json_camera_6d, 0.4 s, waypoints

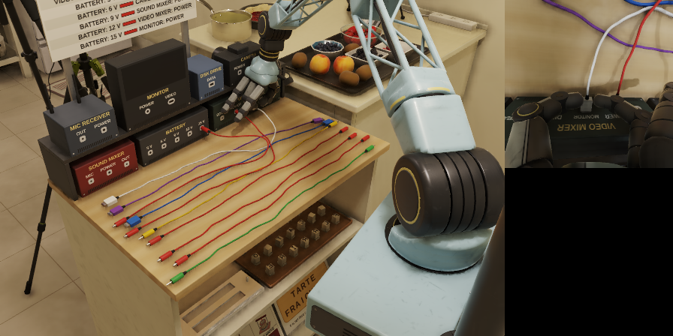R 17 -200 1610, -18 77 61, -68 35 -65, 15, tips 0 -21 158, 30 125 157, 0 18 160, -30 123 159. Camera 832, 0 -81 -59
{"arm": {"position": [0.017, -0.200, 1.610], "rotation": [0.715, 0.526, -0.461, -0.676, 0.354, -0.646], "gripper": 0.015, "thumb": [0.000, -0.021, 0.158], "index": [0.030, 0.125, 0.157], "middle": [0.000, 0.018, 0.160], "ring": [-0.030, 0.123, 0.159]}}

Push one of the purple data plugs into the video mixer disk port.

{"arm": {"position": [0.046, -0.205, 1.572], "rotation": [0.696, 0.537, -0.476, -0.696, 0.343, -0.631], "gripper": 0.015, "thumb": [0.000, -0.021, 0.158], "index": [0.030, 0.124, 0.157], "middle": [0.000, 0.018, 0.160], "ring": [-0.030, 0.125, 0.157]}}
